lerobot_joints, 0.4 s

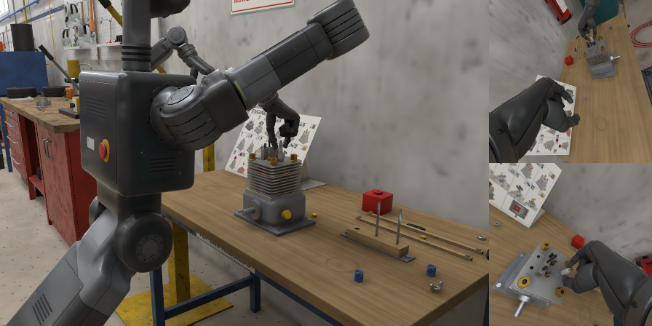R joints 127 23 -109 123 -104 77 -75, 417 -36 999, -1 -1 -100, 100 -6 -1, 9, tips 15 30 124, 15 65 125, 6 43 73, -10 40 64, -22 40 58. L joints 86 74 -45 96 114 -96 -29, 409 364 1113, -1 -1 -100, -50 87 0, 15, tips 15 -26 124, 15 -68 125, 7 -43 74, -10 -40 66, -22 -39 60. Torso joints 251. Base. Camera -352 -892 1233, 58 78 -24, 80 -60 -1
{"right_j1.pos": 127.1, "right_j2.pos": 22.9, "right_j3.pos": -109.4, "right_j4.pos": 122.6, "right_j5.pos": -104.2, "right_j6.pos": 76.7, "right_j7.pos": -75.3, "right_grip.pos": 10, "right_thumb_x.pos": 14.8, "right_thumb_y.pos": 29.5, "right_thumb_z.pos": 124.3, "right_index_x.pos": 15.1, "right_index_y.pos": 64.7, "right_index_z.pos": 125.1, "right_middle_x.pos": 6.1, "right_middle_y.pos": 43.0, "right_middle_z.pos": 73.4, "right_ring_x.pos": -9.9, "right_ring_y.pos": 40.1, "right_ring_z.pos": 64.3, "right_little_x.pos": -21.5, "right_little_y.pos": 39.5, "right_little_z.pos": 57.6, "left_j1.pos": 86.2, "left_j2.pos": 73.6, "left_j3.pos": -45.3, "left_j4.pos": 96.0, "left_j5.pos": 113.8, "left_j6.pos": -95.9, "left_j7.pos": -29.4, "left_grip.pos": 15, "left_thumb_x.pos": 15.3, "left_thumb_y.pos": -26.0, "left_thumb_z.pos": 124.0, "left_index_x.pos": 15.3, "left_index_y.pos": -67.8, "left_index_z.pos": 125.2, "left_middle_x.pos": 6.5, "left_middle_y.pos": -43.4, "left_middle_z.pos": 74.0, "left_ring_x.pos": -9.8, "left_ring_y.pos": -40.3, "left_ring_z.pos": 66.0, "left_little_x.pos": -21.7, "left_little_y.pos": -38.9, "left_little_z.pos": 59.9, "t1.pos": 251.4, "forward.pos": 0.0, "left.pos": 0.0, "turn_left.pos": 0.0}

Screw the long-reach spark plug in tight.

{"right_j1.pos": 124.6, "right_j2.pos": 36.7, "right_j3.pos": -110.9, "right_j4.pos": 121.9, "right_j5.pos": -98.3, "right_j6.pos": 49.0, "right_j7.pos": -130.0, "right_grip.pos": 3, "right_thumb_x.pos": 14.8, "right_thumb_y.pos": 34.5, "right_thumb_z.pos": 124.3, "right_index_x.pos": 15.1, "right_index_y.pos": 60.7, "right_index_z.pos": 125.0, "right_middle_x.pos": 6.0, "right_middle_y.pos": 43.9, "right_middle_z.pos": 74.4, "right_ring_x.pos": -9.9, "right_ring_y.pos": 40.1, "right_ring_z.pos": 65.9, "right_little_x.pos": -21.5, "right_little_y.pos": 39.6, "right_little_z.pos": 58.4, "left_j1.pos": 86.2, "left_j2.pos": 73.7, "left_j3.pos": -45.2, "left_j4.pos": 95.9, "left_j5.pos": 113.8, "left_j6.pos": -95.9, "left_j7.pos": -29.6, "left_grip.pos": 15, "left_thumb_x.pos": 15.6, "left_thumb_y.pos": -26.2, "left_thumb_z.pos": 124.0, "left_index_x.pos": 15.3, "left_index_y.pos": -67.6, "left_index_z.pos": 125.1, "left_middle_x.pos": 6.5, "left_middle_y.pos": -43.5, "left_middle_z.pos": 74.2, "left_ring_x.pos": -9.8, "left_ring_y.pos": -40.3, "left_ring_z.pos": 65.5, "left_little_x.pos": -21.5, "left_little_y.pos": -38.9, "left_little_z.pos": 60.0, "t1.pos": 251.1, "forward.pos": -0.1, "left.pos": -0.1, "turn_left.pos": 0.0}
